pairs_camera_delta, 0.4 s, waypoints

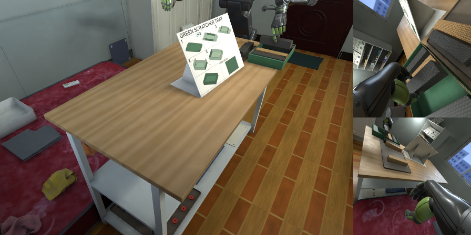R -64 -820 1743, 6 86 50, 27 47 -84, 36, tips 15 21 124, 21 72 125, 4 72 125, -12 73 122, -27 74 109. L 596 -469 1380, 25 85 46, 56 -52 65, 20, tips 15 -22 124, 15 -71 125, 7 -45 63, -10 -42 56, -22 -42 51. Base. Camera 1384, 0 -78 -63

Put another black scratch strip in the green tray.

R: position x=+0 y=+0 z=+0 rotation rx=-0.1 ry=+0.2 rz=-0.2 grip=-1 thumb thumb_x=+0 thumb_y=-1 thumb_z=+0 index index_x=+0 index_y=+0 index_z=+0 middle middle_x=+0 middle_y=+0 middle_z=+0 ring ring_x=+0 ring_y=+1 ring_z=+0 little little_x=+0 little_y=+0 little_z=+0 | L: position x=+5 y=+12 z=+16 grip=-15 thumb thumb_x=+1 thumb_y=-13 thumb_z=-3 index index_x=+2 index_y=+14 index_z=-3 middle middle_x=+0 middle_y=+0 middle_z=+1 ring ring_x=+1 ring_y=+0 ring_z=+1 little little_x=+1 little_y=+2 little_z=+1 | base forward=+0 left=+0 turn_left=+0.0
